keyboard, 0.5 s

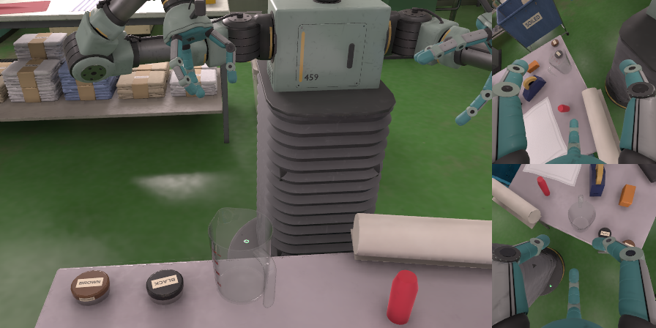R -78 319 800, 31 83 -47, -95 31 -6, 71, tips 0 -50 147, 35 20 147, -35 20 147. L 318 278 722, -78 62 7, -1 -11 99, 142, tips 0 82 147, 71 -41 147, -71 -41 147. Camera 677, 0 53 85, 100 1 0

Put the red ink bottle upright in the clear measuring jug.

R> d90 f48 s61 i7 q2 j5 x27 thumb 0 11 0 index -8 -4 -1 middle 8 -4 -1 L> d1
